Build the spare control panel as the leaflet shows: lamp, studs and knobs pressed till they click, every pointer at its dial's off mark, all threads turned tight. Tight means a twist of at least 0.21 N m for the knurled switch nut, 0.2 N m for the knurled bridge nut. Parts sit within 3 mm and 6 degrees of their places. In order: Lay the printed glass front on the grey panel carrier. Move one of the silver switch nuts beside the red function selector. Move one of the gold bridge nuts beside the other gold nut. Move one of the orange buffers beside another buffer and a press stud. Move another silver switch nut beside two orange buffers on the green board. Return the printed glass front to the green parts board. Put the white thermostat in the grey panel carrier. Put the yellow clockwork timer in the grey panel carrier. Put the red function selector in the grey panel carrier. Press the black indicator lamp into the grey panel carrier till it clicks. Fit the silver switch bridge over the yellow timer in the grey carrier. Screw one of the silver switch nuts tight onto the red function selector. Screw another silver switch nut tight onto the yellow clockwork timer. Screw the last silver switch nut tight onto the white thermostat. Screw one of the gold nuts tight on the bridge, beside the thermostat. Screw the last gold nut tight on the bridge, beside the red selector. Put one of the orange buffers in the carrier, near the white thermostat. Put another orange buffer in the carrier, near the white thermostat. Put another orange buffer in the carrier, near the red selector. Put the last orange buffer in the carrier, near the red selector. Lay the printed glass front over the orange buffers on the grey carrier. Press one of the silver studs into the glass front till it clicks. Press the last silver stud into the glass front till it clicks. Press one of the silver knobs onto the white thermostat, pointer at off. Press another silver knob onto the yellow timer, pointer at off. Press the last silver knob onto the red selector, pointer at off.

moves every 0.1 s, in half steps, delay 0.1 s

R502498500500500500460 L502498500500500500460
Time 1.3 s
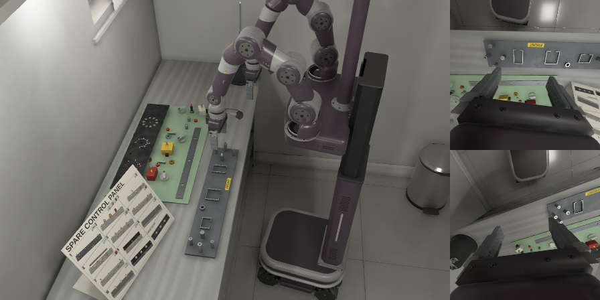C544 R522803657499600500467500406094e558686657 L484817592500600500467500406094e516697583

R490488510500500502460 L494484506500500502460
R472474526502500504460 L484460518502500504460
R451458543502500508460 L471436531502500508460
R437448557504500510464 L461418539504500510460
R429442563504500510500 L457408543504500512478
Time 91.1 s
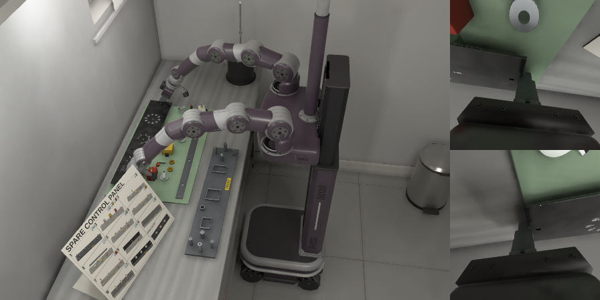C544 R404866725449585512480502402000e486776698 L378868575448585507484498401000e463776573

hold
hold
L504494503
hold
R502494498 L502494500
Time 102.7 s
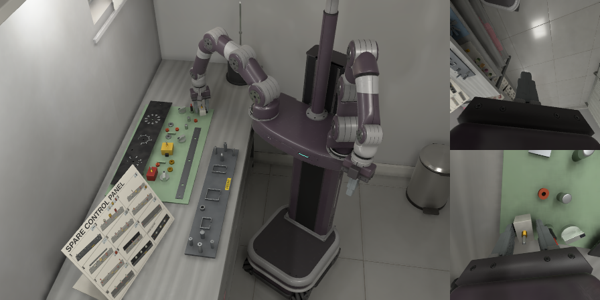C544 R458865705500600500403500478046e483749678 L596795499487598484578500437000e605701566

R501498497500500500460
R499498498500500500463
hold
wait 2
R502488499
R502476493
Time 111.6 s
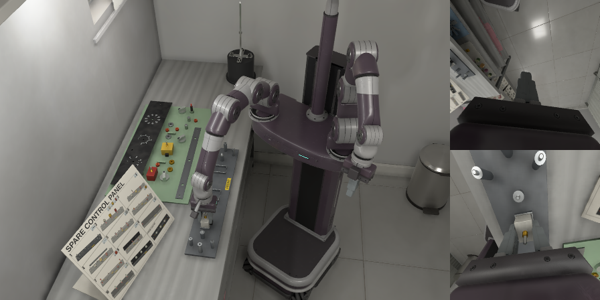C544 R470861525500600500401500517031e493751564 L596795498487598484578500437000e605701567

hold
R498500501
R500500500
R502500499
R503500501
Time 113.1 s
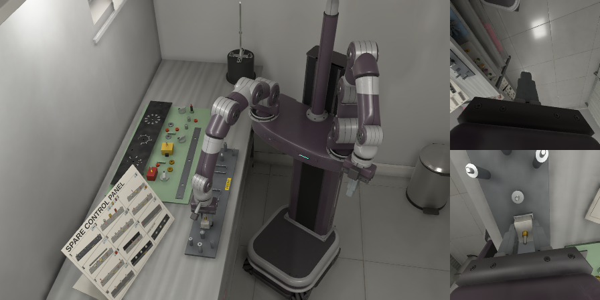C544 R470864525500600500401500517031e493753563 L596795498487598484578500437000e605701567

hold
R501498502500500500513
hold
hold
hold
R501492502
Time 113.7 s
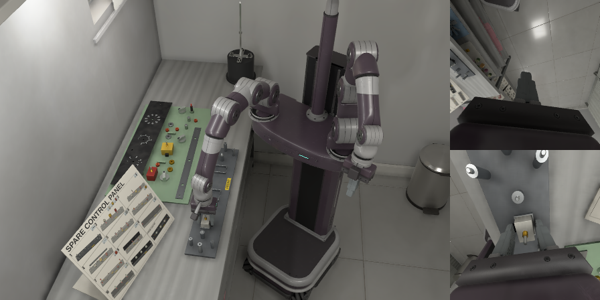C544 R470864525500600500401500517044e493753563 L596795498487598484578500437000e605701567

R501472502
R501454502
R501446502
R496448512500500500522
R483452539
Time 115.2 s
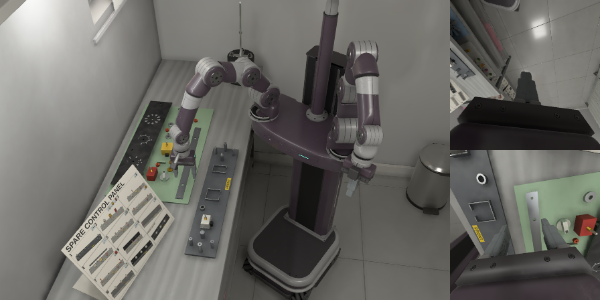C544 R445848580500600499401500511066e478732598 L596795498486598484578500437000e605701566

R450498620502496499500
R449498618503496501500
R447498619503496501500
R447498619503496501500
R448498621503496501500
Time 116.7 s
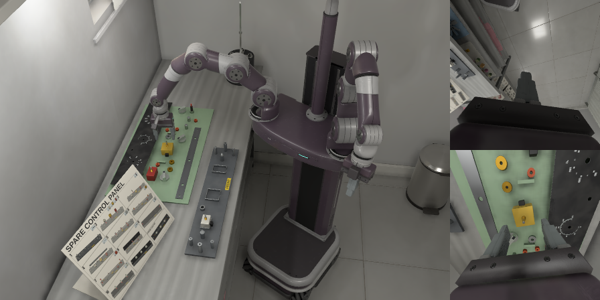C544 R420849635500600500400500505066e466740631 L596795499487598484578500437000e605701567

R503542492
R504552494500502500500
R504550499
R504548499
R502544499
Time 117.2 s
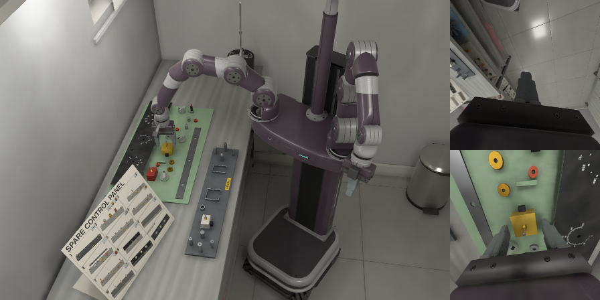C544 R420862634500600500400500506066e461749631 L596795499487598484578500437000e605701567

R503526501
hold
hold
R504496499500500500460
R502498499500500500460
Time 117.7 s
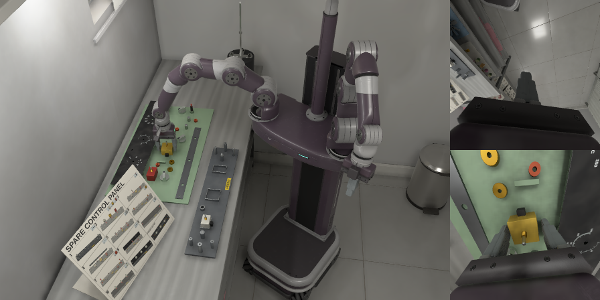C544 R420865634500600500400500506052e460751631 L596795499487598484578500437000e605701567

R500498500501500502460
R500498500500500500490
R502498499500500500490
R502498499500500500490
hold
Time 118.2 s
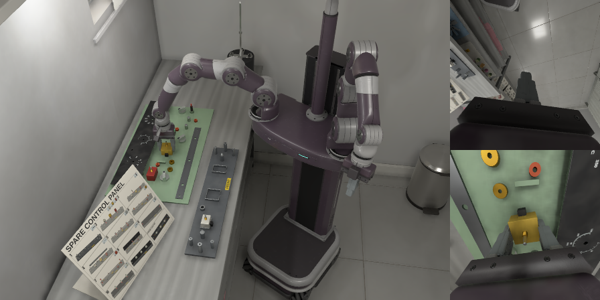C544 R420865634500600500400500505051e460751631 L596795499487598484578500437000e605701567

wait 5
R504498499
hold
hold
hold
R503486501
R507474495500496500500
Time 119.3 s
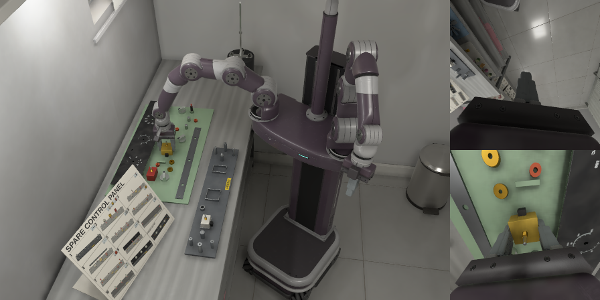C544 R420865634500600500400500506051e461751631 L596795499487598484578500437000e605701567

R522468474500484500500
R542470447500470500500
R562480422500456500500
R572488408500448500500
R577494404499444498500
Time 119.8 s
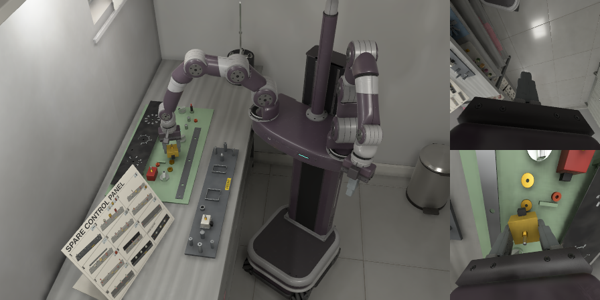C544 R432859619499600501403499476051e466741621 L596795499487598484578500437000e605701567

R579494403499444498500
R579494403497444499500
R579492403497444499500
R579494403499444498500
R578494401499444498500
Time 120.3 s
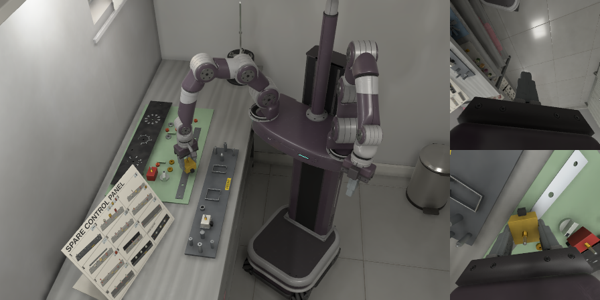C544 R452858594499600501427500432051e476736603 L596795499487598484578500437000e605701567

R576494402497444497500
R577494404497444497500
R577496404499444498500
R574496407499446498500
R559498426497456499500
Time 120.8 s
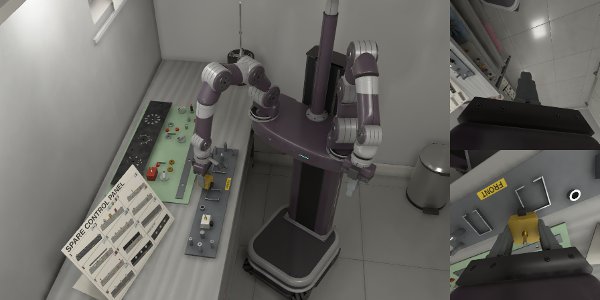C544 R471857569499600501468501405051e489734585 L596795498487598484578500437000e605701567

R542502447497468499500
R522504472
R507502491499494498500
hold
R501498502
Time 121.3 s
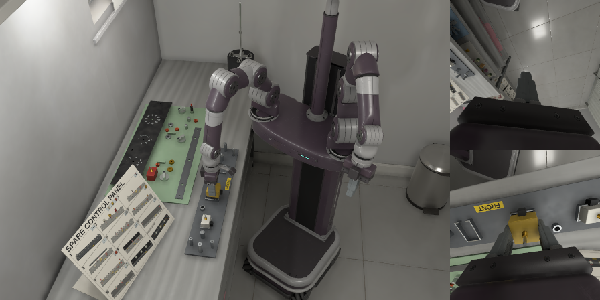C544 R477858562500600501483501402051e492735580 L596795498487598484578500437000e605701567

hold
hold
R501498502
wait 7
R500498504
R497500508498502501500
R497502508
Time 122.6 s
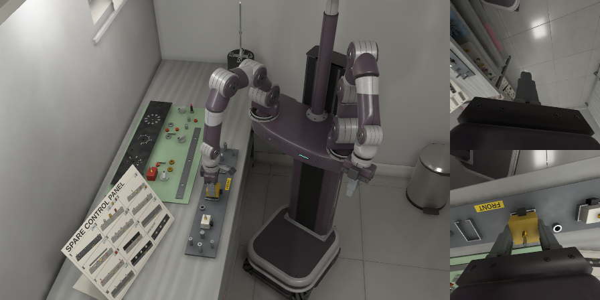C544 R476858563500600500482500402051e492735581 L596795498487598484578500437000e605701567

R498506505
R499508503
R501508502
R501508502
R501508502
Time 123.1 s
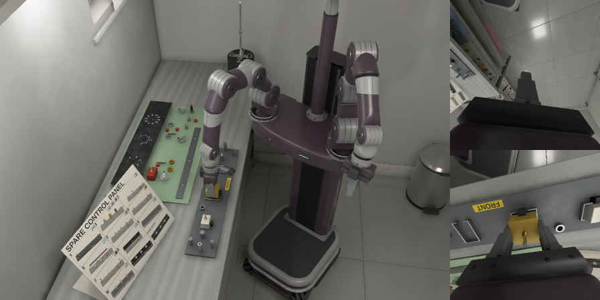C544 R476860563500600500482500402051e491737580 L596795498487598484578500437000e605701567

R500508500
R500508500
R501508502
R503512501
R501498502
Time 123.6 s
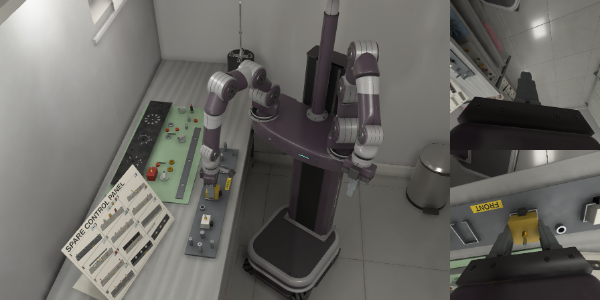C544 R476862563500600501482501402051e490738579 L597795498486598484578500437000e605701566

hold
R501498502500500500500
hold
hold
hold
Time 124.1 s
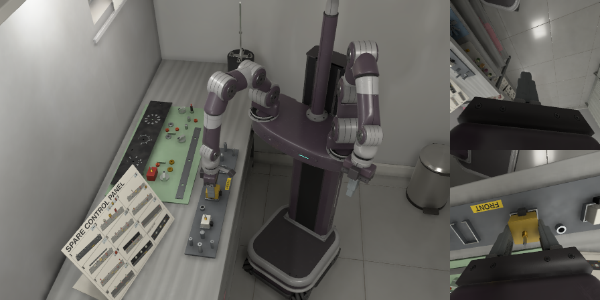C544 R476862563500600500482500402051e491738580 L596795498487598484578500437000e605701567

hold
R502496499
R502494499
hold
R501498502
R499502503
R500502500
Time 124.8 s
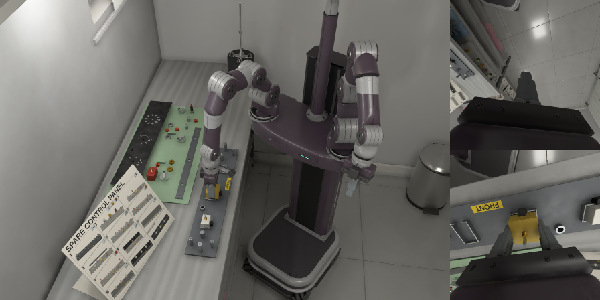C544 R476861563500600500482500402051e491738580 L596795498487598484578500437000e605701567

hold
R504498499
R505500502
R503500503
R501500504
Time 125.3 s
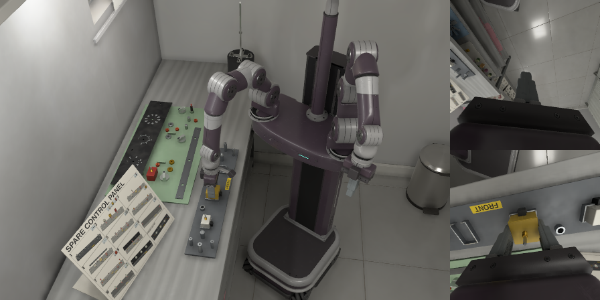C544 R476862563499600500482500402051e491738579 L596795498487598484578500437000e605701567

hold
R498500501
R499500498
R502500499
R504500500
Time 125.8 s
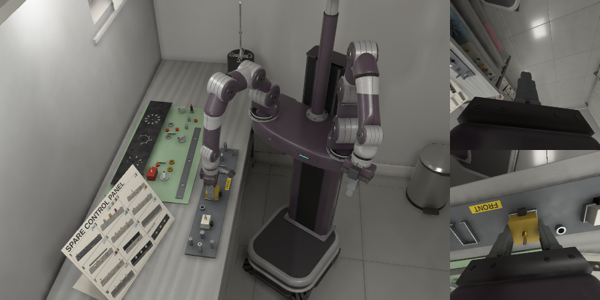C544 R476862563500600501482501402051e490739579 L596795498487598484578500437000e605701567

R503502501
R501506502
R501508502
R501506502
R501506502
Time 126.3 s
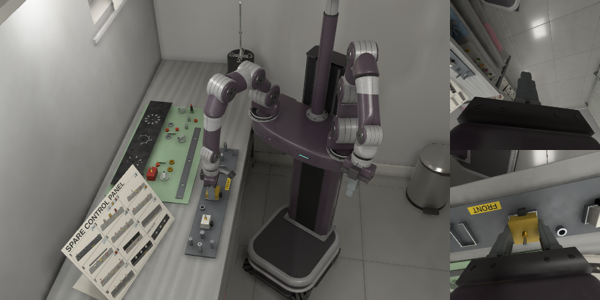C544 R476864563500600500482500402051e490740578 L596795498487598484578500437000e605701567

hold
hold
R501498502
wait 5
R501498502500500500513
hold
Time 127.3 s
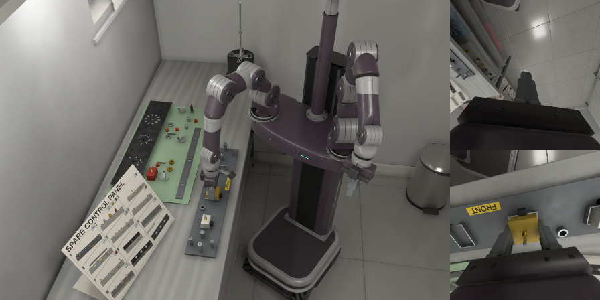C544 R476865563500600500482500402060e490741578 L596795498487598484578500437000e605701567

hold
hold
R503488501
R503466501497500499500
R501450502
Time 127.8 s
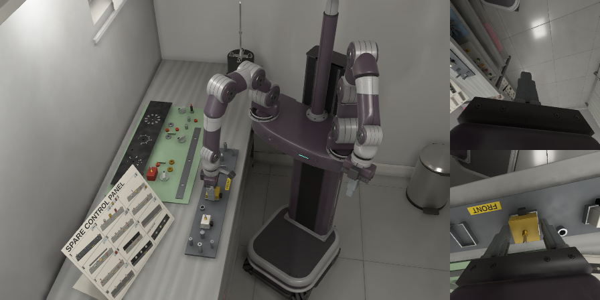C544 R476862563500600500482500402064e491738580 L596795498487598484578500437000e605701567

R501446502
R487450509502500499506
R460454520
R431466533500498500500
R408482544
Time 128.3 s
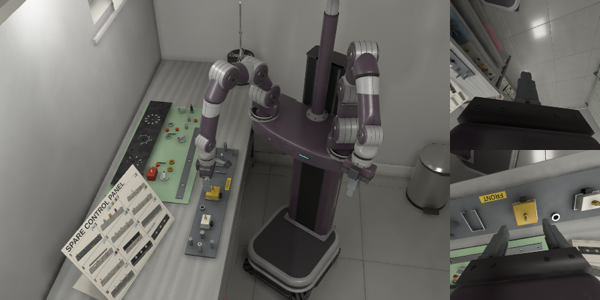C544 R469849566500600499482500402070e491730588 L597795498486598484578500437000e605701567

R392494552500498500500
R389498556502498499500
R386498555501496502500
R388498554
R389496556501498502500
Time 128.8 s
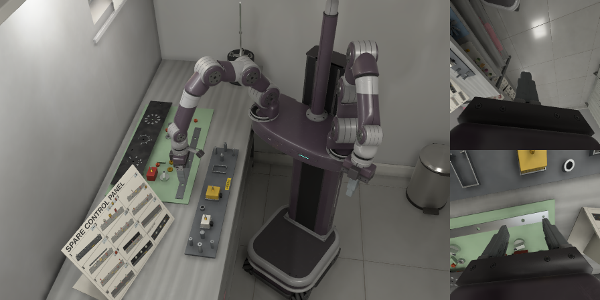C544 R440848579501600499485499401070e476735598 L596795498486598484578500437000e605701567

R389496556501498502500
R388498554501496502500
R388498554
R403502548
R430510535501498504500
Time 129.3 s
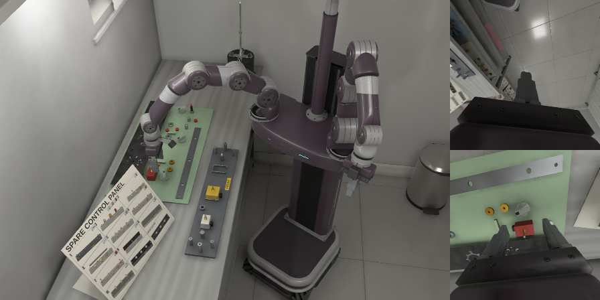C544 R412848593501600499487499401070e463747608 L596795498486598484578500437000e605701567

R459512522
hold
R498500501501500502500
hold
hold
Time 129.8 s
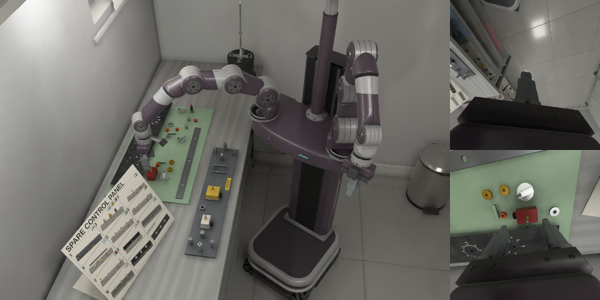C544 R406850595500600500487500401070e461751609 L596795498487598484578500437000e605701567

hold
R504518494500504500500
R506538489500508500500
R507550491
R503550497
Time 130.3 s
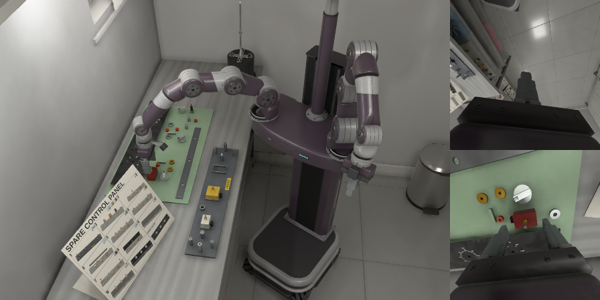C544 R407857594501600500484500401070e459756608 L596795498487598484578500437000e605701567

R503548501
R503544501
R503526501
hold
hold
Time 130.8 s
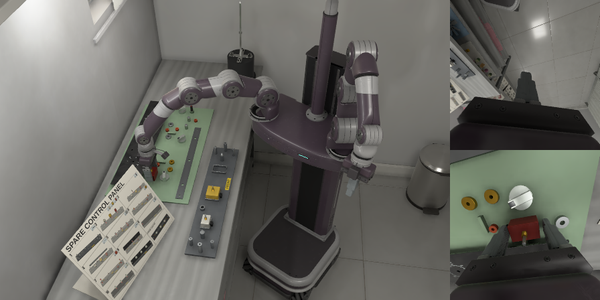C544 R407866594501600500484500401070e458763607 L596795499487598484578500437000e605701567

R503498501501500502460
R503498501501500502460
R502498499500500500460
R503498501500500500490
R503498501500500500490
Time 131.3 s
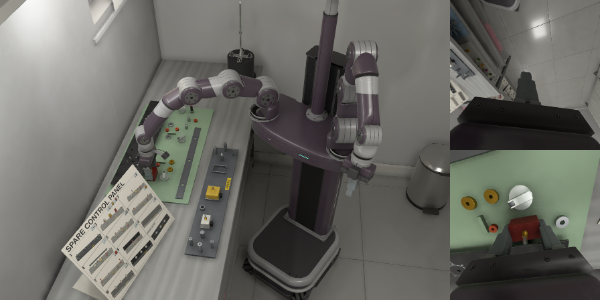C544 R407866594500600500484500401055e458763607 L596795498487598484578500437000e605701567

R503498501500500500490
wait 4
R503486501
R504472500500502500500
R522454502500512500500
R551446504500528500500
